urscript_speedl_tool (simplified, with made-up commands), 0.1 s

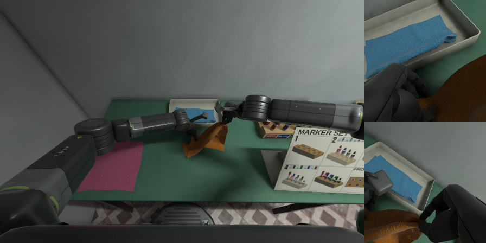R 190 498 392, -7 100 1, 1 -1 100, 0, tips 13 40 123, 16 53 124, 7 45 63, -10 43 56, -22 42 51. L 73 656 408, 34 89 -29, -1 -30 -95, 14, tips 15 -26 125, 15 -67 126, 6 -43 74, -10 -40 66, -22 -39 59. Base. Head 0 52. Camera 677, 0 79 61, 100 0 0

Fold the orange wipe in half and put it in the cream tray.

right: speedl(in_tool([0.003, 0.002, -0.025, 0.00, 0.00, 0.00]), a=5)
right: rq_move(255)
right: set_thumb([0.000, 0.000, 0.000])
right: set_index([0.000, 0.000, 0.000])
right: set_middle([0.000, 0.000, 0.000])
right: set_ring([0.000, 0.000, 0.000])
right: set_little([0.000, 0.000, 0.000])
left: speedl(in_tool([0.000, 0.000, 0.000, 0.00, 0.00, 0.00]), a=5)
left: rq_move(218)
left: set_thumb([0.000, 0.000, 0.000])
left: set_index([0.000, 0.000, 0.000])
left: set_middle([0.000, 0.000, 0.000])
left: set_ring([0.000, 0.000, 0.000])
left: set_little([0.000, 0.000, 0.000])
set_base([0.000, 0.000, 0.00])
set_head([0.00, 0.00])
